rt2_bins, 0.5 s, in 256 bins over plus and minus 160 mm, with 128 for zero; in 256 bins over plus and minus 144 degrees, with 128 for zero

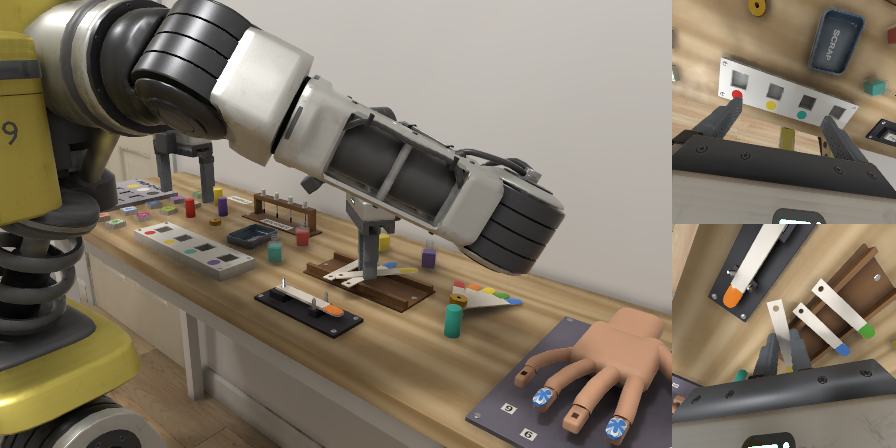R 364 -192 58, 0 0 -100, 68 73 0, 17. L 341 199 118, 0 0 -100, 0 -100 0, 110. Base. Camera -247 -576 377, 76 56 -33, 59 -81 1

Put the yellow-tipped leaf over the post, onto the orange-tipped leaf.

0 93 169 128 128 128 90 222 128 128 128 128 128 128 0 128 128 128
